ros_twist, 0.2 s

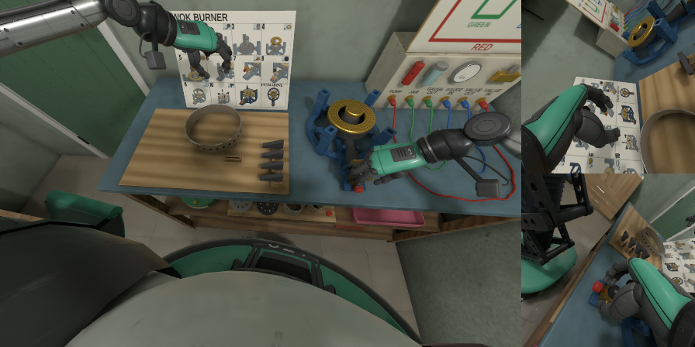R 370 -211 74, 1 0 -100, -19 98 0, 35, tips 15 22 124, 24 71 125, 6 74 126, -10 40 66, -21 39 59. L 535 262 223, 35 4 -94, -55 82 -17, 40, tips 15 -19 124, 24 -75 126, 6 -75 125, -10 -40 66, -22 -39 59. Base. Head 14 57. Camera 103 17 513, 45 13 -88, 24 -97 -2

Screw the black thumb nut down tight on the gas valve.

right_twist: {linear: {x: 0.093, y: 0.024, z: 0.001}, angular: {x: 0.00, y: 0.00, z: 0.00}}
right_gripper: {position: 0.034}
right_thumb: {thumb_x: -0.006, thumb_y: -0.005, thumb_z: 0.000}
right_index: {index_x: 0.000, index_y: 0.000, index_z: 0.000}
right_middle: {middle_x: 0.000, middle_y: 0.000, middle_z: 0.000}
right_ring: {ring_x: 0.000, ring_y: 0.000, ring_z: 0.000}
right_little: {little_x: 0.000, little_y: 0.000, little_z: 0.000}
left_twist: {linear: {x: 0.000, y: 0.000, z: 0.000}, angular: {x: 0.00, y: 0.00, z: 0.00}}
left_gripper: {position: 0.040}
left_thumb: {thumb_x: 0.000, thumb_y: 0.000, thumb_z: 0.000}
left_index: {index_x: 0.000, index_y: 0.000, index_z: 0.000}
left_middle: {middle_x: 0.000, middle_y: 0.000, middle_z: 0.000}
left_ring: {ring_x: 0.000, ring_y: 0.000, ring_z: 0.000}
left_little: {little_x: 0.000, little_y: 0.000, little_z: 0.000}
cmd_vel: {linear: {x: -0.002, y: 0.000}, angular: {z: 0.00}}
head: {pan: 0.00, tilt: 0.00}
